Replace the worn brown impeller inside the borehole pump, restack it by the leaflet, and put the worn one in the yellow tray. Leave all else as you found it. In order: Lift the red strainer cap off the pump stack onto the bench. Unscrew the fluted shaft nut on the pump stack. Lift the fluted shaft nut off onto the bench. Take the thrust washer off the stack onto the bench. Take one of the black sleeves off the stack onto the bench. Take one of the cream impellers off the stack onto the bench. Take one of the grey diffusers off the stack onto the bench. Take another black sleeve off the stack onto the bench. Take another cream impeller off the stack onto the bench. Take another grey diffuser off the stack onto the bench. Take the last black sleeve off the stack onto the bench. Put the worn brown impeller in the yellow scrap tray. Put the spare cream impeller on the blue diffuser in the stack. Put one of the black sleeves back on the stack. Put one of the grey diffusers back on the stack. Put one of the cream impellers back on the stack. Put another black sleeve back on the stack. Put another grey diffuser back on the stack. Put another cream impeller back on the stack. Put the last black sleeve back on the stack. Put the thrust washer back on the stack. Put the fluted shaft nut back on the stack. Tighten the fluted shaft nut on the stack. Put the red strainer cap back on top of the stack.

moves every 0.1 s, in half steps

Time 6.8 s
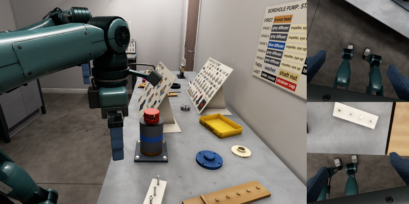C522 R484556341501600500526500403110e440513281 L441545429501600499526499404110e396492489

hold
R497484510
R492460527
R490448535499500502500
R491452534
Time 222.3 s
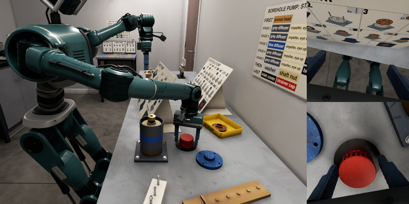C522 R539608418500600499404500529070e478536379 L495545492500600499502499400110e466492561

hold
hold
hold
hold
hold
R500488500500500500495
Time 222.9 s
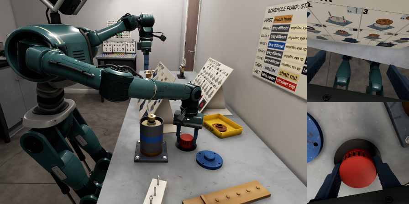C522 R539608418500600499404500529055e478536379 L495545492500600499502499400110e466492561

R500470500
R500438500
R500412500
R498394499500498500500
R491392498502494501500
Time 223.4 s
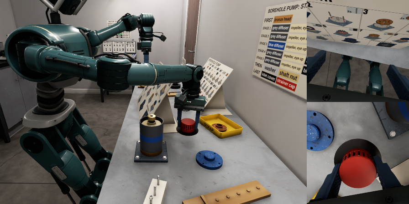C522 R539587418500600499404500527055e478527375 L495545492500600499502499400110e466492561

R475394493502486501500
R458404485500478500500
R445422482500470500500
R437438480500466503500
R435452479500464503500
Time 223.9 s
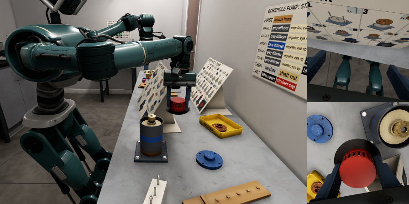C522 R525564414500600500400500502055e471517364 L495545492500600499502499400110e466492561

R433462477500462500500
R433468477500462500500
R435474479500464503500
R437490480500464503500
R441510481502466501500e463502466
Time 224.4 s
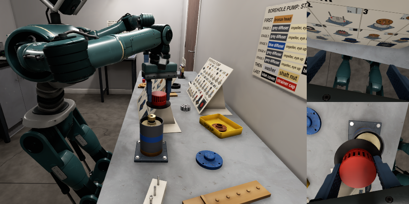C522 R507558408501600500405501468055e461515352 L495545492500600499502499400110e466492561

R460532486500478500500e473506476
R479542494500490500500
R493530499
hold
hold
hold
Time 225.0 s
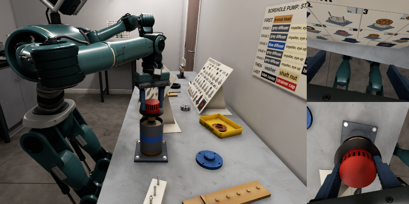C522 R503565407501600500408500461055e456517348 L495545492500600499502499400110e466492561

R500508500
R500518500
R500530500
R500538500
R500530500
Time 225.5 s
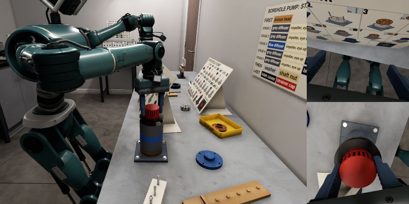C522 R503571407500600500408500461055e456519348 L495545492500600499502499400110e466492561

R500516500
R500510500
R500510500
hold
hold
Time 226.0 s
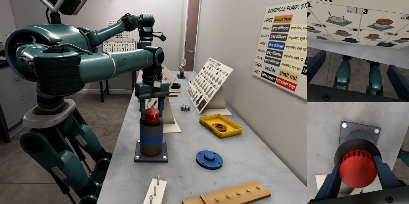C522 R503574406501600499408500461055e456520348 L495545492500600499502499400110e466492561

R500502500502498501515
hold
R500500500500500500500
hold
R500494500
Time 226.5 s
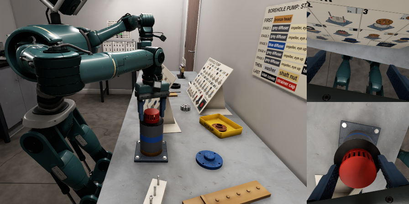C522 R503574406500600500408500460070e456520348 L495545492500600499502499400110e466492561

R500468500
R500440500
R492422504500494500500
R481420508500486500520
R467438512500476500500
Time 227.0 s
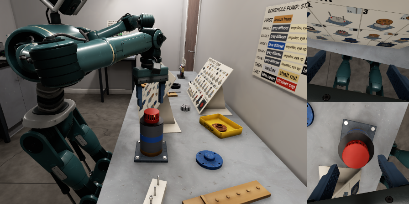C522 R501559407501600500410501456070e456515348 L495545492500600499502499400110e466492561

R458462515499470502500
R455482515499468502500
R455490518502468501500
R455494518502468501500e491490492
R455494515500468500500
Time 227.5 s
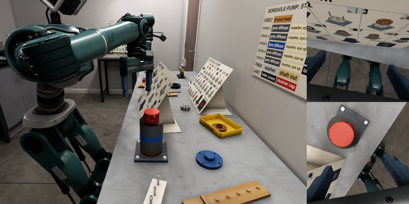C522 R489553412501600500428500431090e454512347 L495545492500600499502499400110e466492561

R455496515500468500500
R458496515502470501500
R467496512500476500500
R478498508499484502500
R491500505
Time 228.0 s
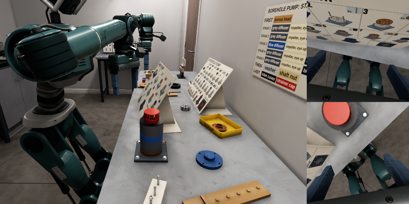C522 R479552415501600500447500415090e454512346 L495545492500600499502499400110e466492561

R497500503500498500500
hold
hold
hold
hold
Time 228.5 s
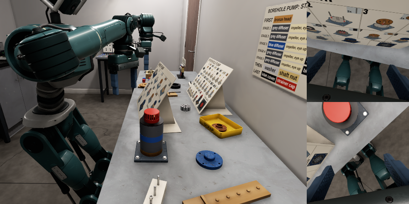C522 R478552416501600500447500415090e454512346 L495545492500600499502499400110e466492561

hold
hold
hold
hold
hold
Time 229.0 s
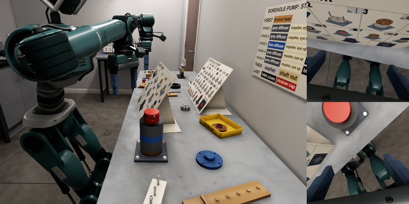C522 R478552416501600500447500415090e454512346 L495545492500600499502499400110e466492561

done
